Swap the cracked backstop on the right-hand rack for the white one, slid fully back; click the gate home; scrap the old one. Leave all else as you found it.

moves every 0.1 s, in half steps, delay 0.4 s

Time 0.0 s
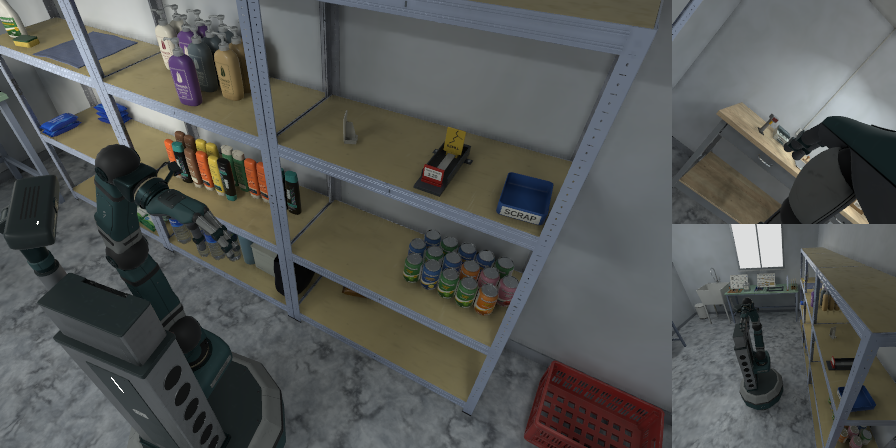C544 R439648390542588476571452448096t515488623i521606624m504606625e364697434

hold
B500500498
B500500492
B501500484
B502500475
B502500467
B502500460
R499500498 B502500453
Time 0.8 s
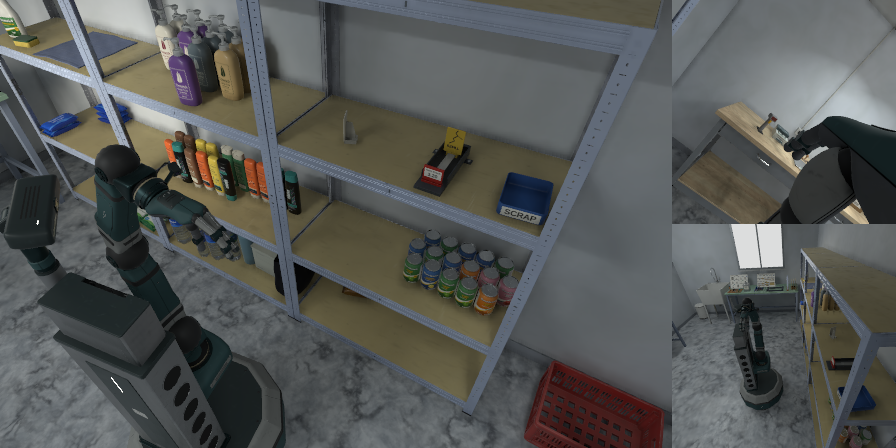C544 R439648389541588476570452447096t515488623i521606624m504606625e364697435

B503500447
B503500440
B503500434
B504500429
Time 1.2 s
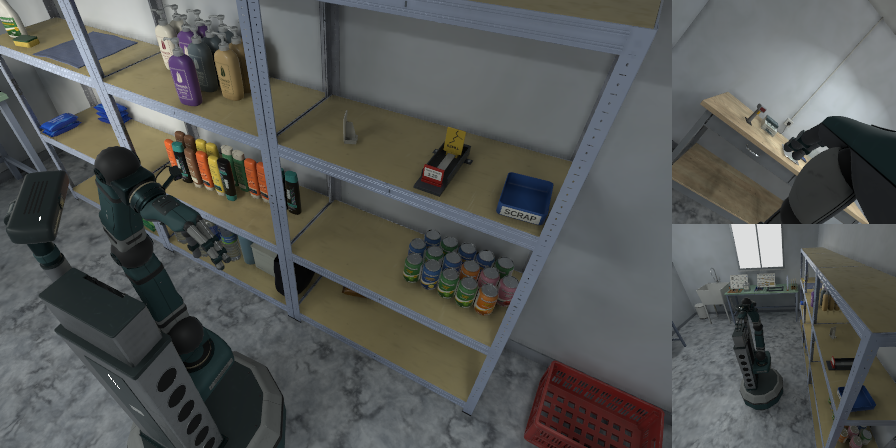C544 R436648382538588471564452439096t515488623i521606624m504606625e367697436

B504500425
B504500422
B504500419
B505500416
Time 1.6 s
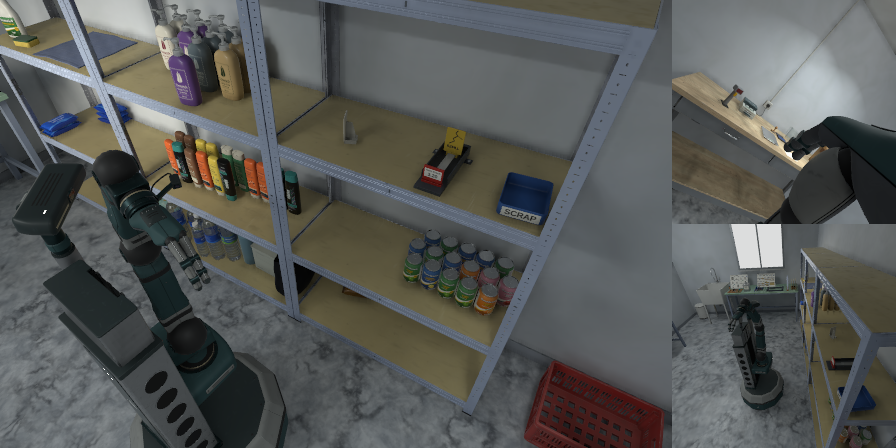C544 R431648373533588465553452430096t515488623i521606624m504606625e371697438

B505500414
B505500415
R499500498 B504500415
B504500416
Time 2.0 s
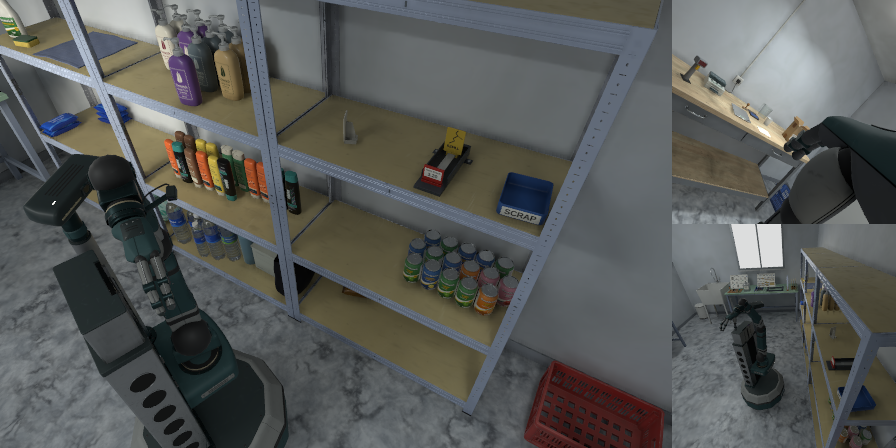C544 R420648361522588458532452418096t515488623i521606624m504606625e380697439

B504500417
B505500419
B505500423
B504500427
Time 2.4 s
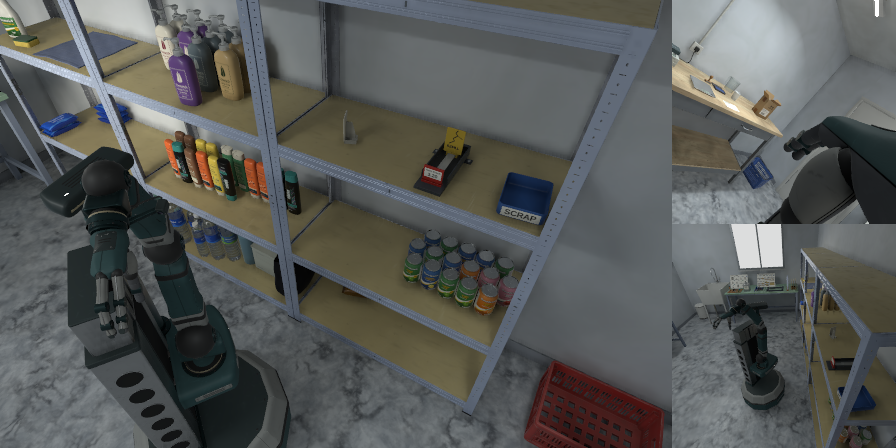C544 R407648352511588453511452413096t515488623i521606624m504606625e387697438

B503500432
B503500438
B503500445
B503500451
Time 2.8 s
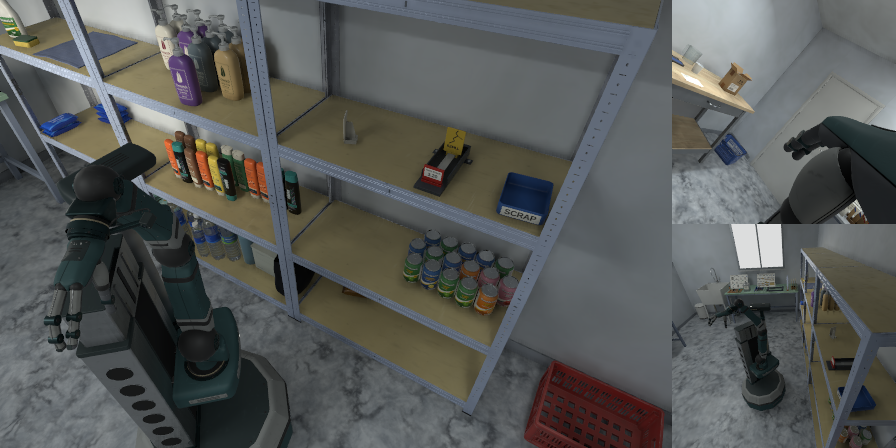C544 R393648347500588452491452413096t515488623i521606624m504606625e394697435

R500500500 B503500458
B502500465
B502500473
B501500481
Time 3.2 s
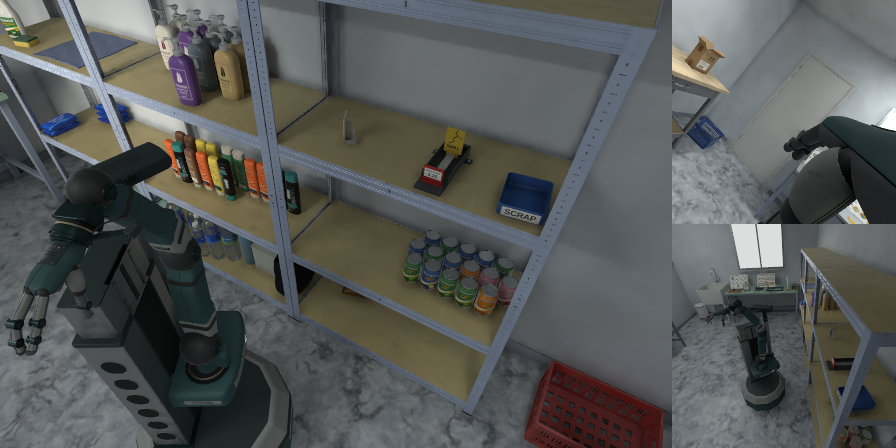C544 R383648346492588453476452415096t515488623i521606624m504606625e398697432

B501500489
R500500500 B502500496
B509500500
B520500500
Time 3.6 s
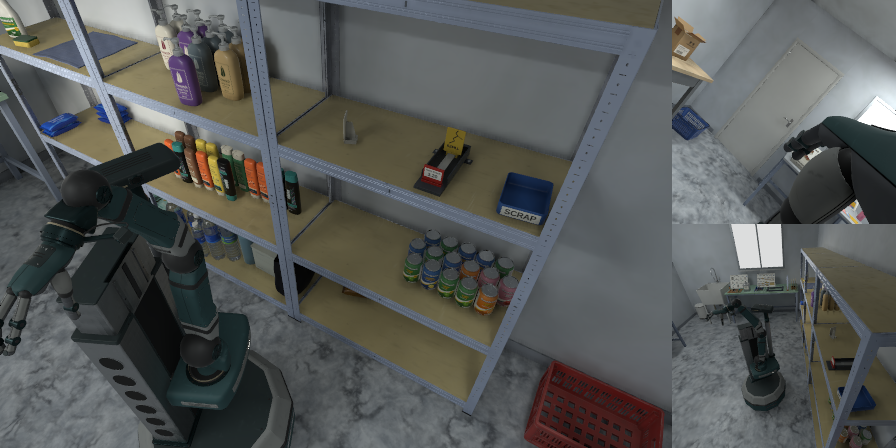C544 R378648346488588454469452418096t515488623i521606624m504606625e400697430

B533500499
B544500499
B553500499
B560500499
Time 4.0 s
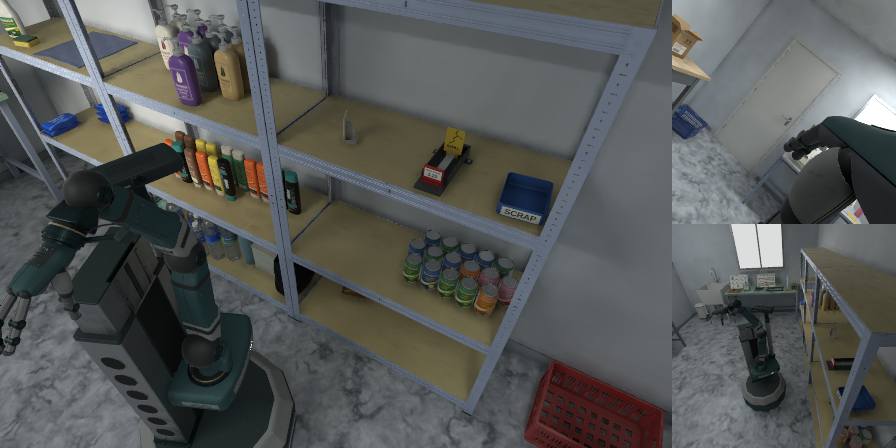C544 R381648345488588454469452418096t515488623i521606624m504606625e404697430

B565500499
B566500499
B565500499
B562500499
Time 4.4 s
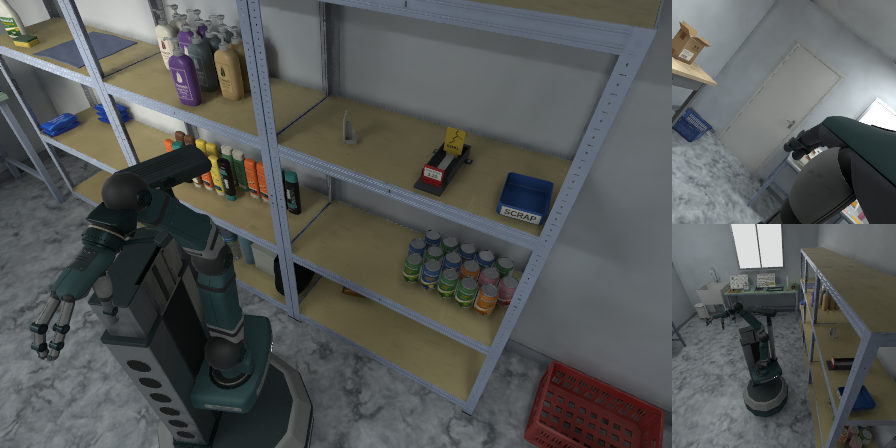C544 R399648343488588454469452418096t515488623i521606624m504606625e419697428

B557500499
B548500500
B538500500
B527500500
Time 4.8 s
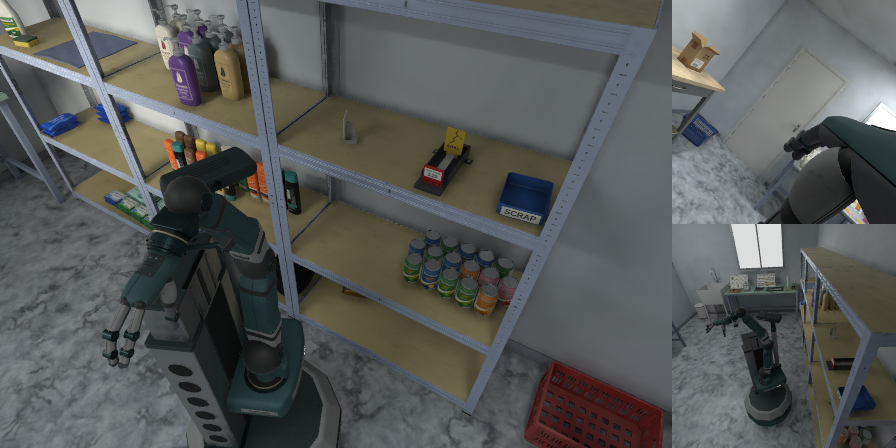C544 R430648339488588454469452418096t515488623i521606624m504606625e453697424

B515500500
hold
hold
hold
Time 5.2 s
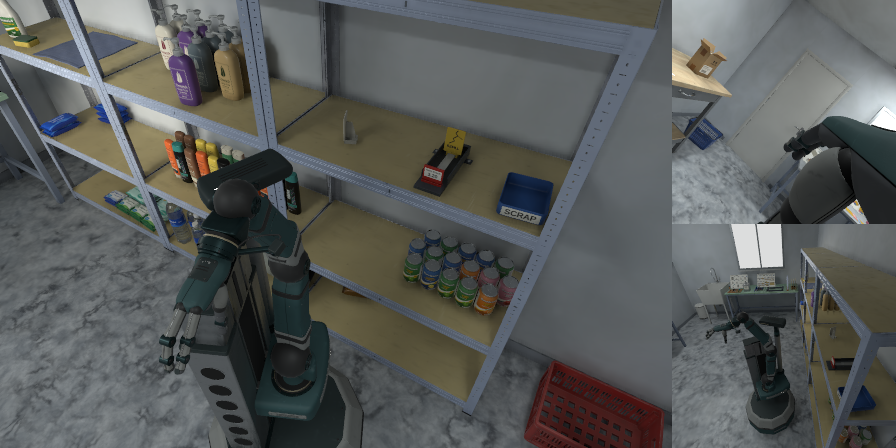C544 R445648337488588454469452418096t515488623i521606624m504606625e467697422

hold
R500498500 B500500500
R500492500e500492500
R500484500e501484502
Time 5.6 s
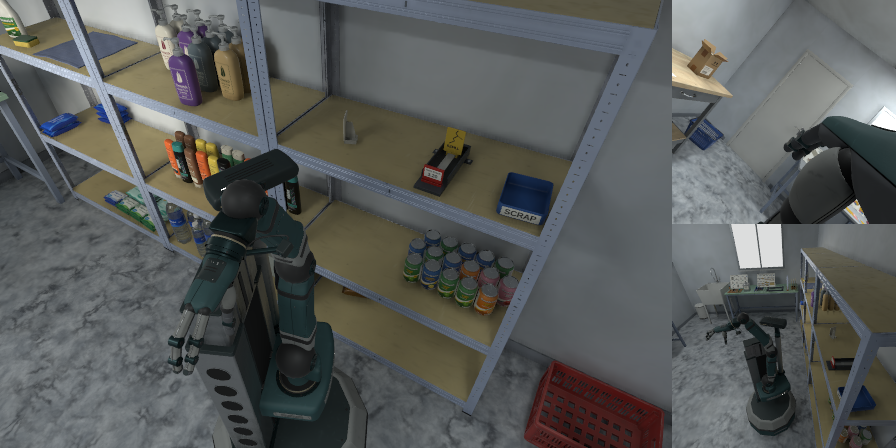C544 R447648337488588454468452418096t515488623i521606624m504606625e471697422

R500476500e501476502
R500470500e501468502
R499462498e500462500
R500454500e497456495
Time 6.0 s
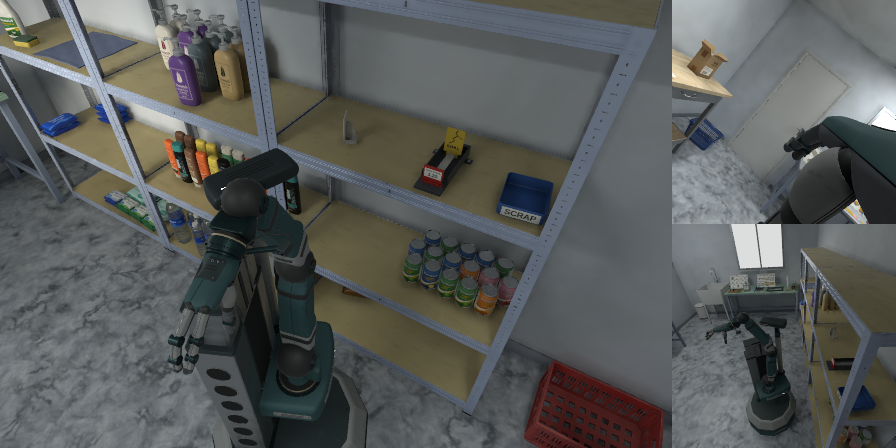C544 R447646337488588454468452418096t515488623i521606624m504606625e471695421

R500446500e495454485
R500450500e496454488
R499454498e497456495
R500456500e501456502
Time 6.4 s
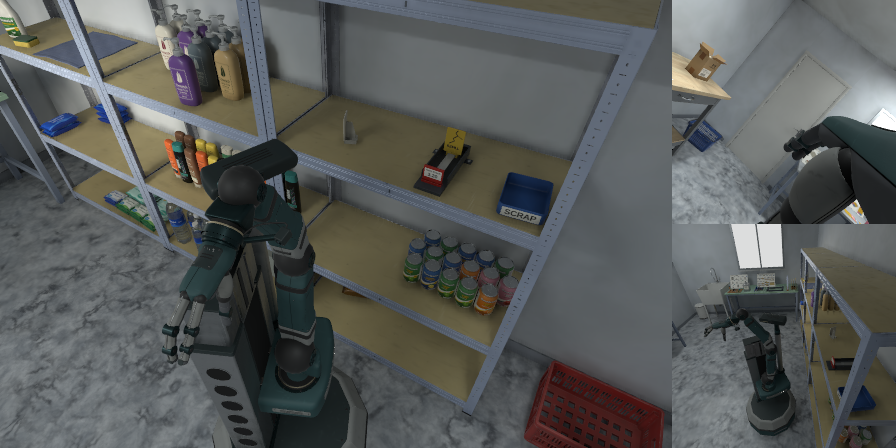C544 R447639337488588454468452418096t515488623i521606624m504606625e471690421

R500454500e500456500
R500456500e499456498
R500458500e501458502
R500458500e501458502
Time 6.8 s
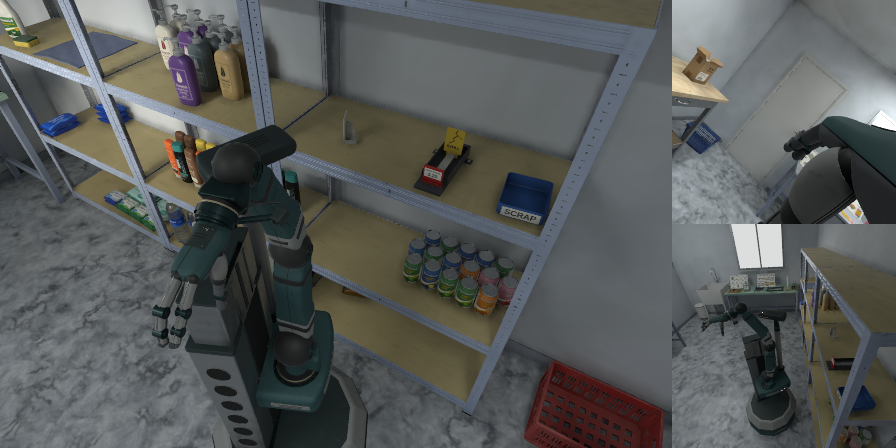C544 R447627337488588454468452418096t515488623i521606624m504606625e470678419

R500458500e502458504
R500458500e500458500
R500458500e500458500
R500460500e501458502
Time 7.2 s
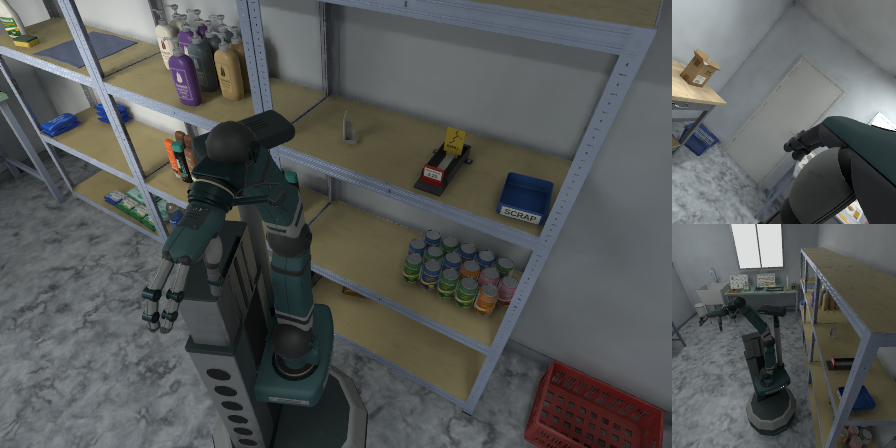C544 R447618337488588454468452418096t515488623i521606624m504606625e470668419

R499460498e502458504
R500456500e500458500
R500458500e501458502
R500458500e500458500
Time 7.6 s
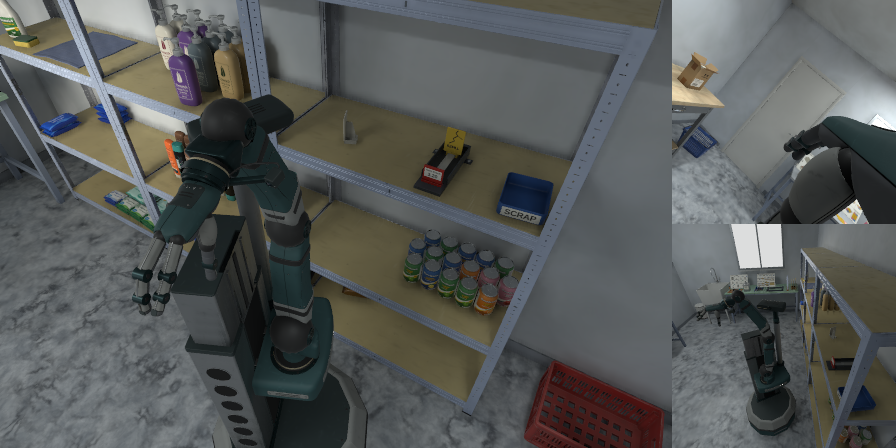C544 R447609337488588454468452418096t515488623i521606624m504606625e470659419

R500458500e500458500
R500456500e499458498
R500456500e499458498
R500460500e502458504
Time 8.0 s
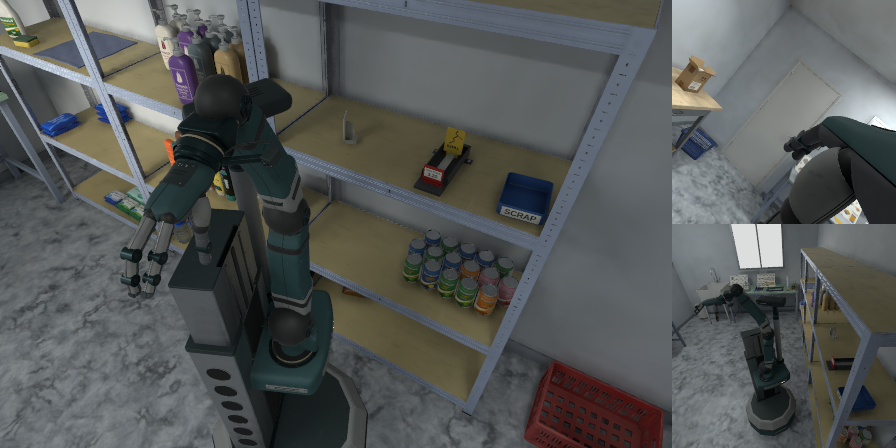C544 R447600337488588454468452418096t515488623i521606624m504606625e470650419

R500458500e501458502
R500458500e501458502
R499458498e500458500
R500458500e501458502
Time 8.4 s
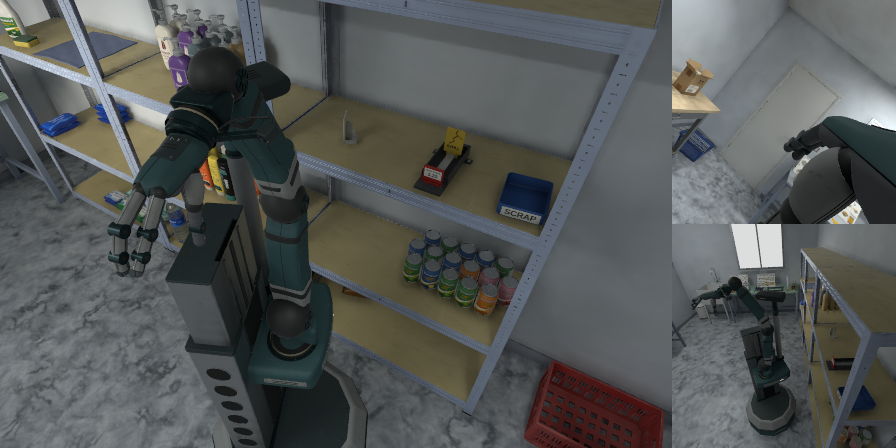C544 R447591337488588454468452418096t515488623i521606624m504606625e470641419

R500458500e501458502
R500458500e501458502
R500458500e501458502
R500462500e502458508
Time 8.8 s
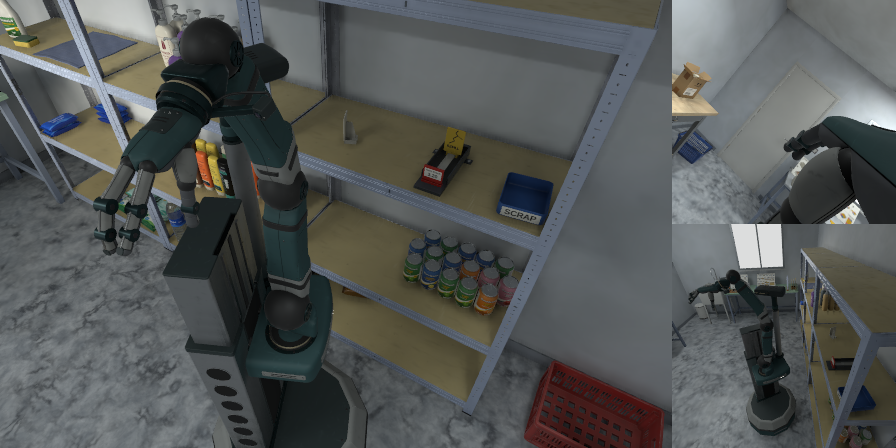C544 R447582337488588454468452418096t515488623i521606624m504606625e470632419

R500468500e506460517
R500476500e504470513
R500486500e503484505
hold
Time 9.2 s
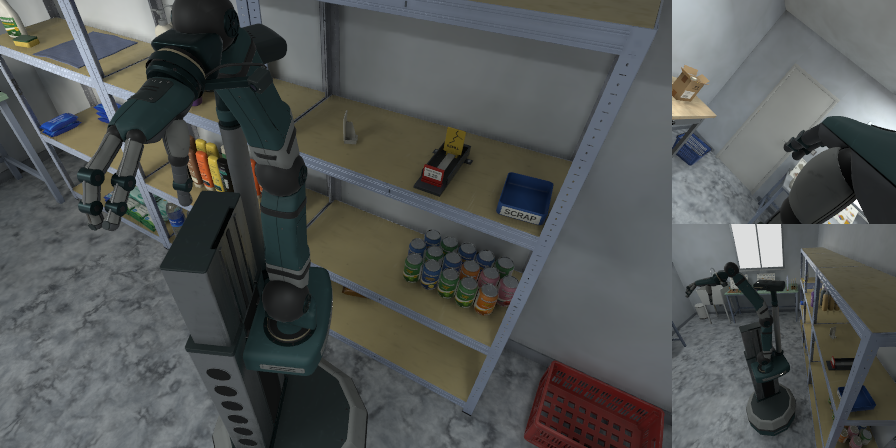C544 R447574337488588454468452418096t515488623i521606624m504606625e470626419

hold
hold
R510500493500496500500t500511501i500489501m500488500
R522504487501488502500
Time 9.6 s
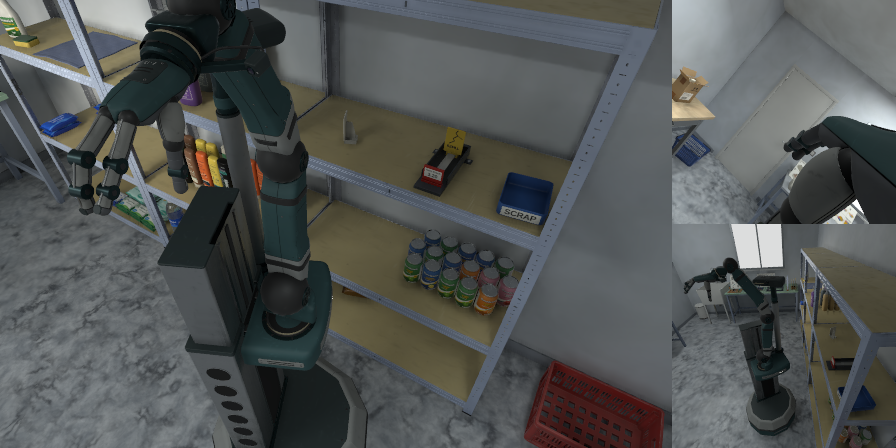C544 R447570337488588454468452418096t515488623i521606624m504606625e471619422

R538510479504480503500t500513501i500487501m500488500
R555516470504474503500t500512500i500489500m500488500
R572520464504468503500t500512500i500489500m500488500
R585522464504464503500t500512500i500490500m500488500
R594524469504462503500t500511500i500490500m500489500
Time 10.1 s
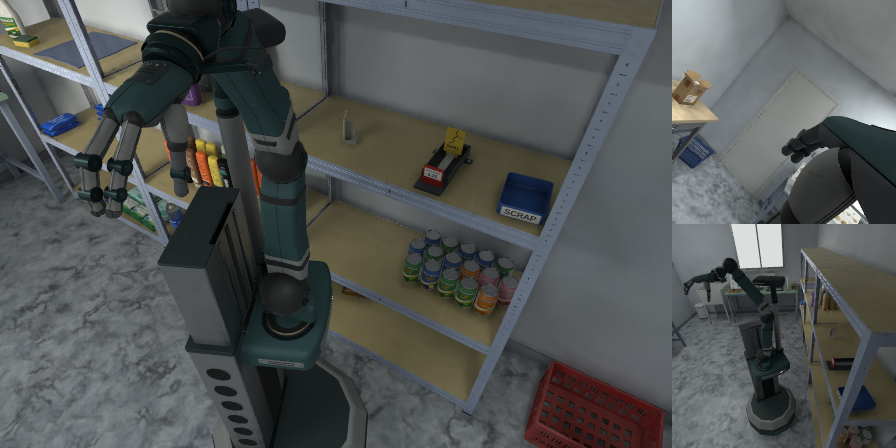C544 R450571335490588454474453416083t515498624i521595626m504596625e470619422

R600526472504460503500t500510500i500494500m500497500
R605526481503460505500t500502500m500496500
R608526488503460505500t500502499i500496499
R612528495502460504500t501516497i500486498m500491498
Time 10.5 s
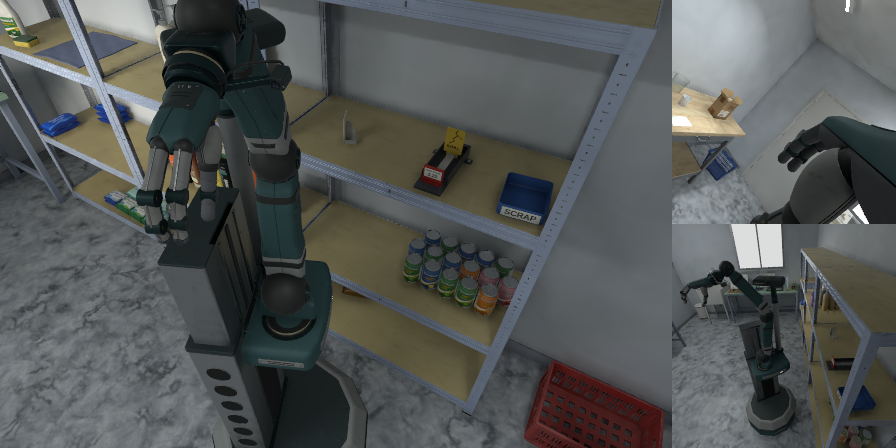C544 R466575328498589455495455411056t515511624i521583626m504582625e466619422

R614530503504460503500t500499500i500499500m500499500
R614530512502460504500t500498500
R614530521502460504500t499492501
R614530530502460504500
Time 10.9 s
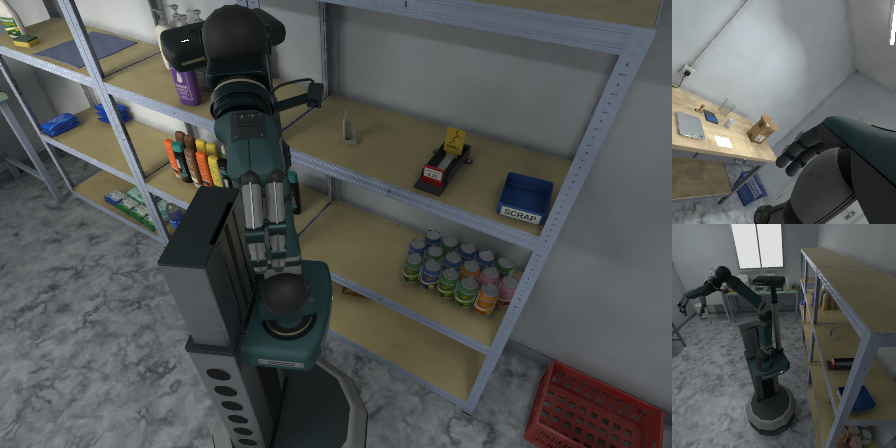C544 R486581325506590458522457412044t515517624i521576625m504577625e462619421

R612530536503462505500
R606530543503462505500
R604532551502462504500
R601532559502464504500
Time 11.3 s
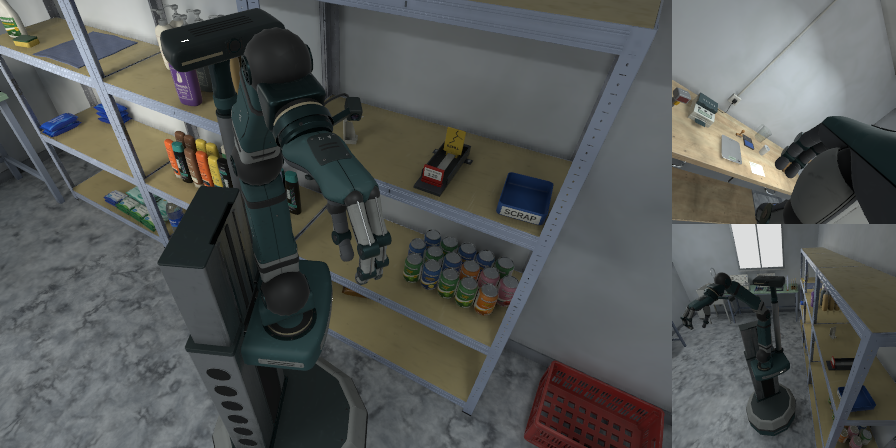C544 R509587328514591462547460422043t515518624i521576625m504576625e458619419

R598532565502464504500
R592532568500464504500
R589534574500464504500
R583534581500464504500
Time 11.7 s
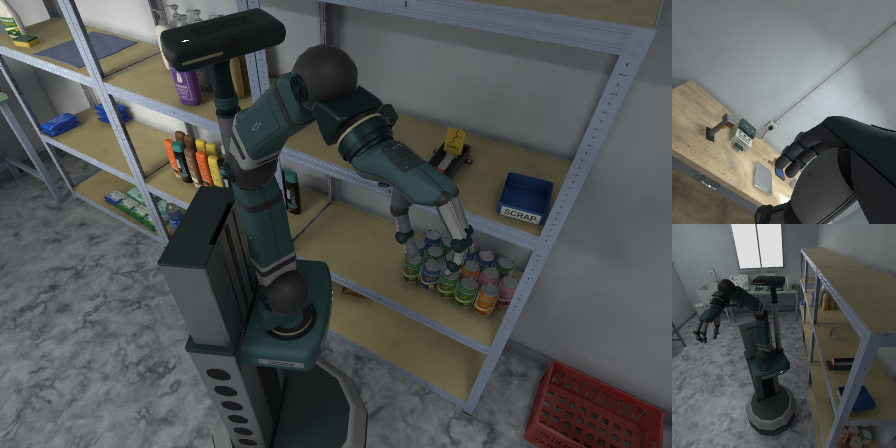C544 R530594336519592467568463437044t515517624i521576625m504577625e456619416

R581534585500466504500
R574534590500466504500
R569534593500466504500
R564536596500468504500
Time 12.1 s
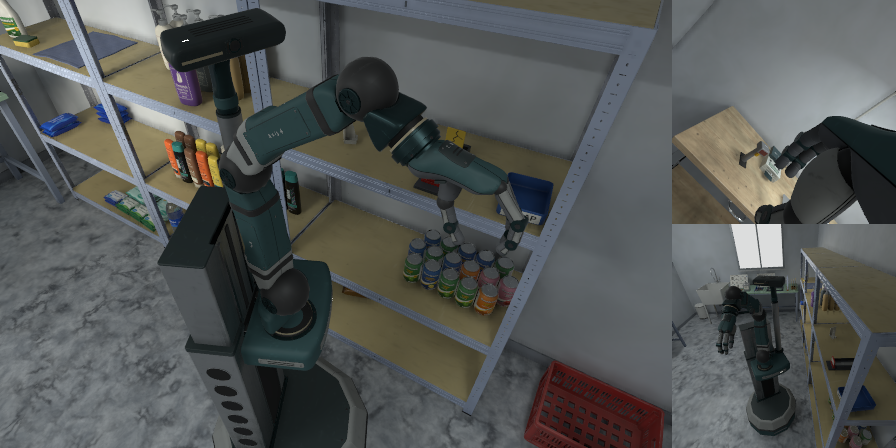C544 R548601350523593472583466456044t515517624i521576625m504577625e454618413

R559536600500468504500
R552538604500468504500
R547536606500468504500
R542538606500468504500
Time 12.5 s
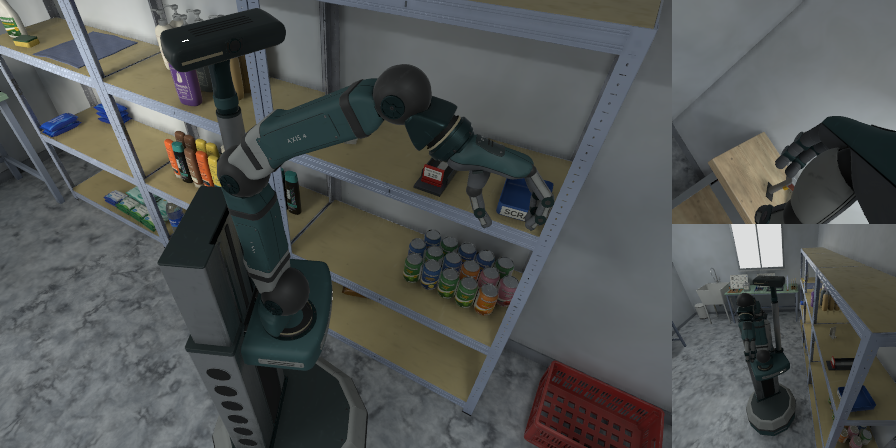C544 R563608368525594477593470478044t515517624i521576625m504577625e455618410

R537540609498468505500
R531540610497468504500
R524538611499470503500
R519540614500470504500
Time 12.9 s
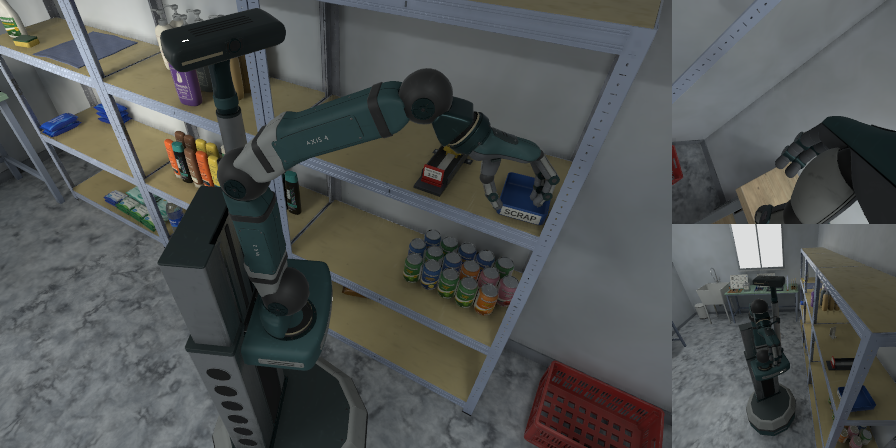C544 R573616388526595482596473500044t515517624i521576625m504577625e456618407

R514542614498470505500
R510542614497470504500
R503542613499472503500
R497544614497472504500
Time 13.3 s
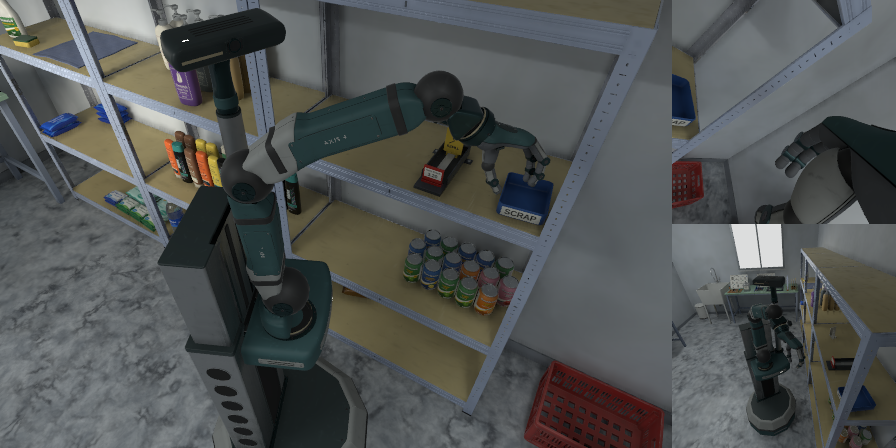C544 R579624409527595486595476522044t515517624i521576625m504577625e458618405

R491544612497472504500
R488544611497472504500
R482544612497472504500
R477548610497472504500
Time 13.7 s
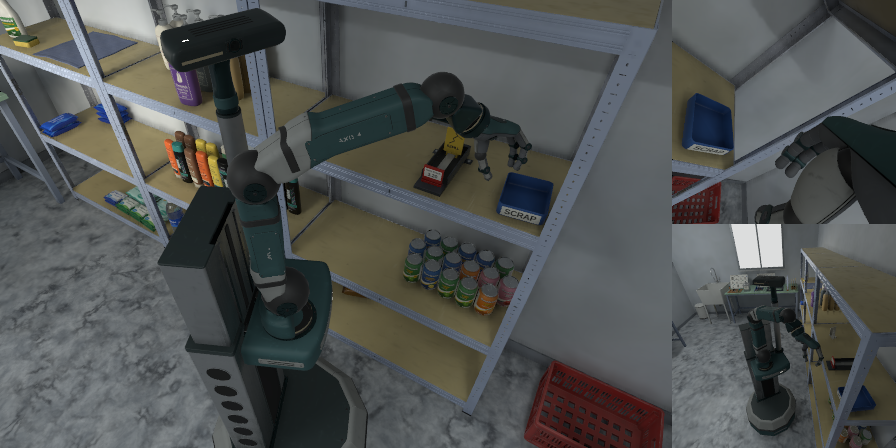C544 R581633432527596489589480541044t515517624i521576625m504577625e461618404

R471548608497474504500
R468548606497474504500
R465548605497474504500
R460550603496474502500
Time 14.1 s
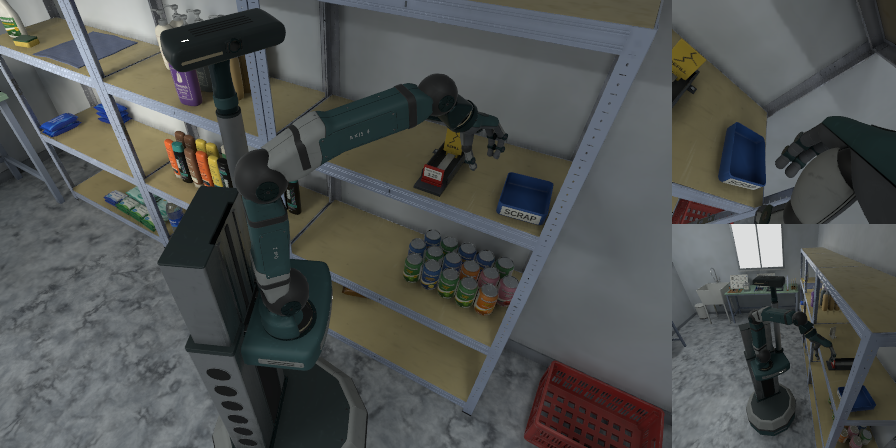C544 R579641451526596491580483557044t515517624i521576625m504577625e464617405

R454550597496474502500
R454546588498478501500
R460540576498480501500
R469530558498486501500
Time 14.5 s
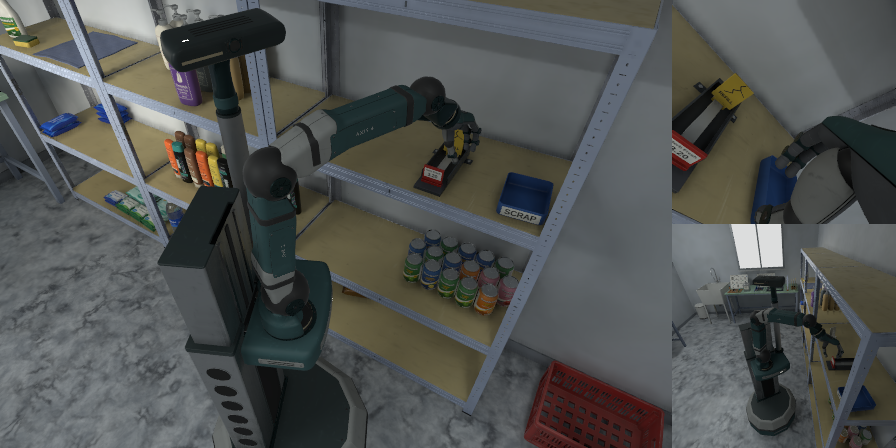C544 R572652474526596493567488573044t515517624i521576625m504577625e469618407

R478520540499490503500
R487510522
hold
R496500502502500499500
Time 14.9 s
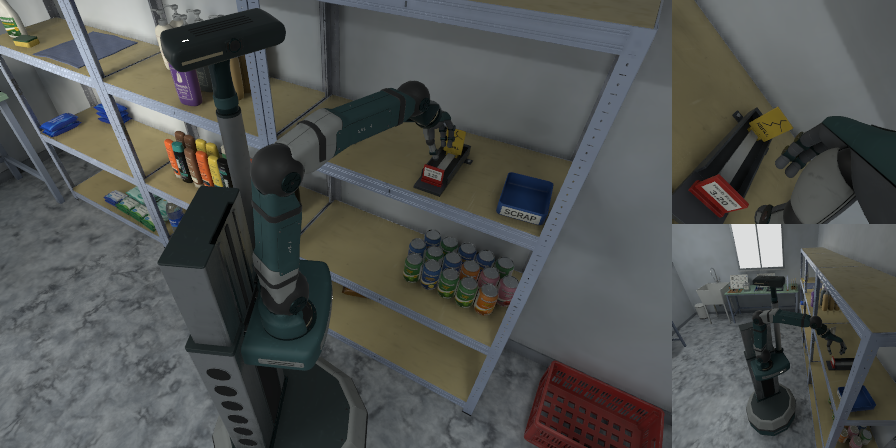C544 R564662491526596494554490583044t515517624i521576625m504577625e471618410

hold
hold
R503510492t500505500i500495500m500495500
R505520484499502498500
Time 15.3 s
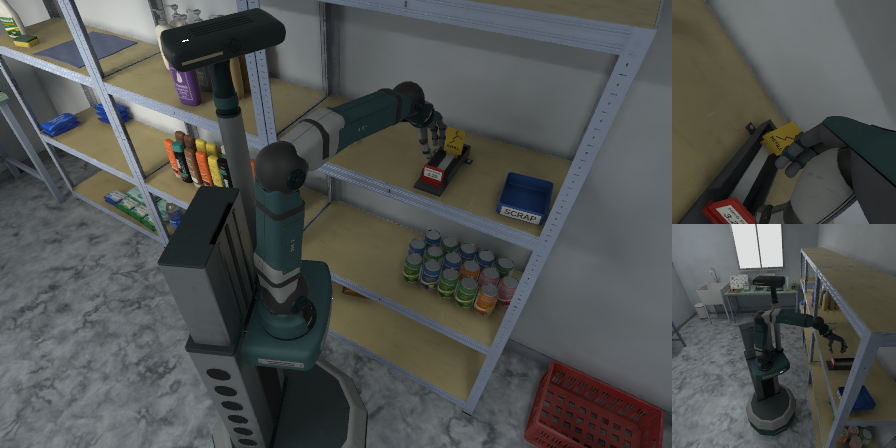C544 R562663495525597495552491585044t515517624i521576625m504577625e471618411

R506532477499502498500t500505500i500495500m500495500
R506544472496502497500t500504500i500495500m500495500
R506548481t500504500i500495500m500495500
R503546492
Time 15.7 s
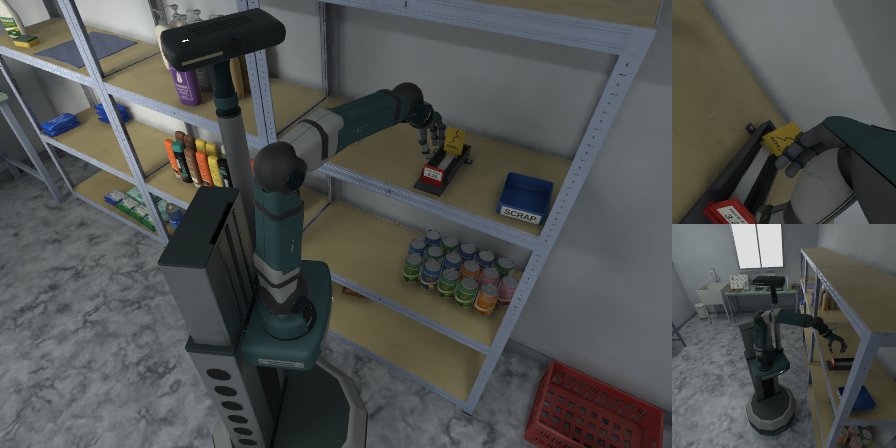C544 R562665494526596495552490585040t515519624i521574625m504574625e471618410

R501540497t500504500
R501530497t501505499i500496499m500498499
R499516498t500502500i500499500m500499500
Rt500505499i500496499m500497499
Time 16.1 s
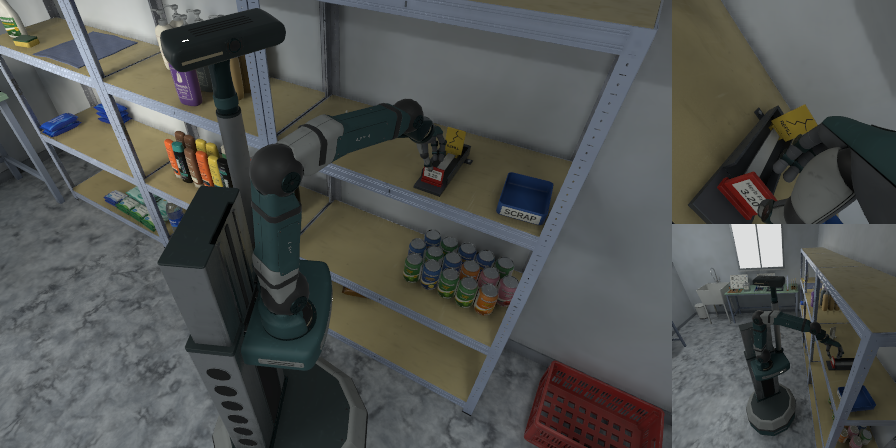C544 R563673489527596494553491584030t515524624i521568625m504569625e470618409

R500500500t500498500i500501500m500501500
Rt500499500i500502500m500501500
hold
Rt500499501
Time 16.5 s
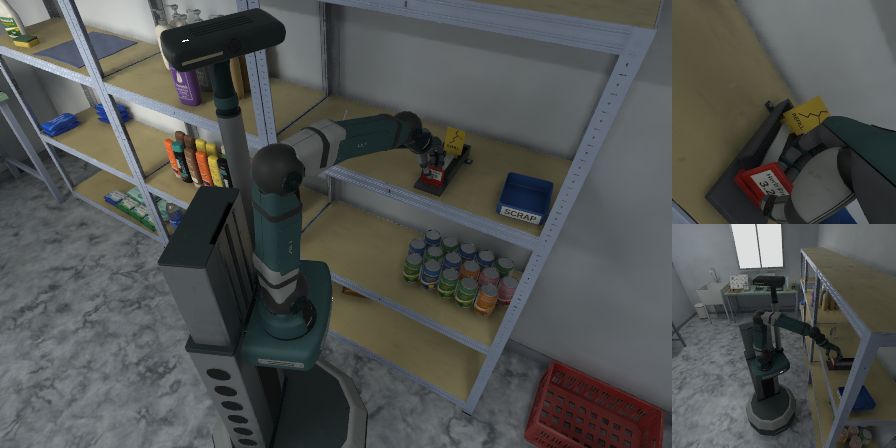C544 R563679489527596494553491584022t515528624i521565625m504566625e470618409

Rt500503500i500496500m500496500
Rt500504500i500496500
Rt500505500i500496500m500496500
Ri500496500m500496500
Rt500503500i500496500m500496500
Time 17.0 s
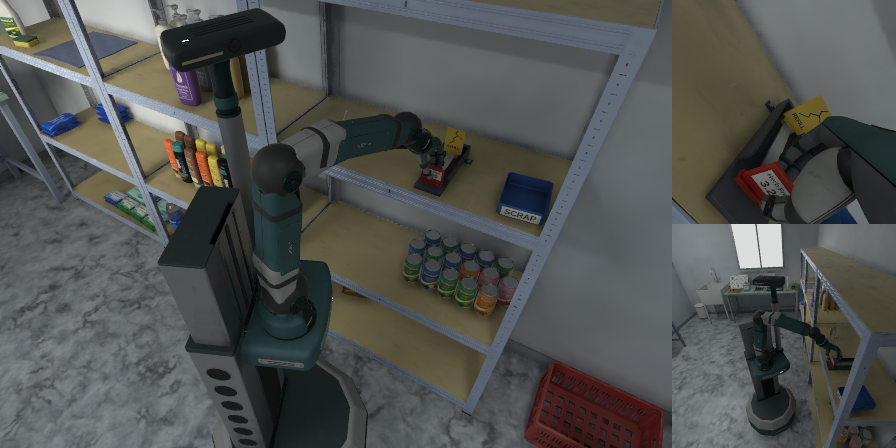C544 R564679489527596493553491584024t515527624i521566625m504567625e470618409

Rt500503500i500496500m500496500
Rt500504500i500496500m500496500
Ri500496500m500496500
Rt500504500i500495500m500495500
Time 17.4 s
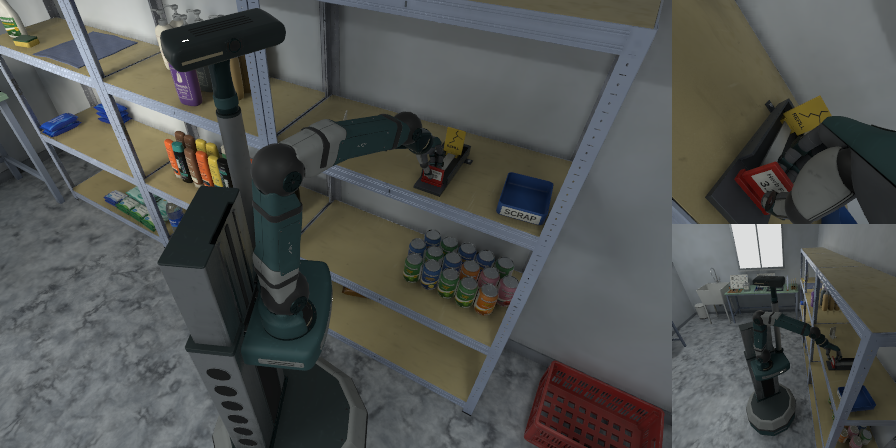C544 R564679489527596493553491584015t515532624i521562625m504562625e470618409

Rt500504500i500495500m500495500
Rt500504500i500499500m500501500
Rt500507498i500495498m500497499
Rt502522490i499485493m500492495
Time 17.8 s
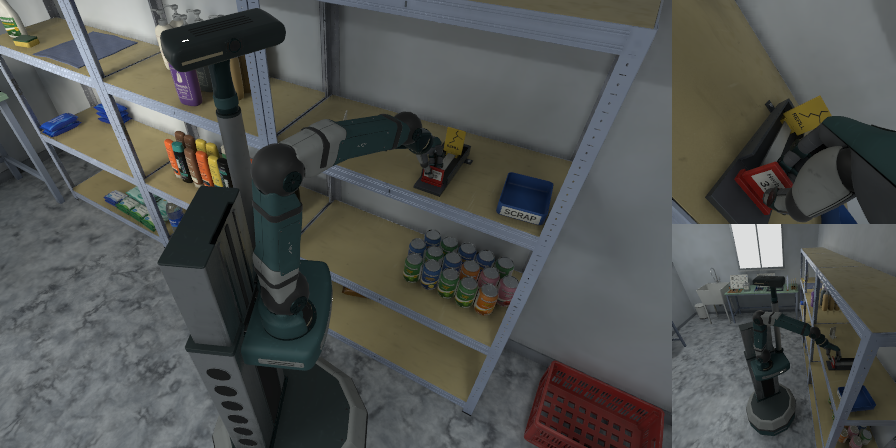C544 R564679489527596493553491584006t516536624i521557625m504557625e470618409

Rt504534481i498476487m501486493
Rt505537478i497474485m501485492
Ri497474486
hold
hold
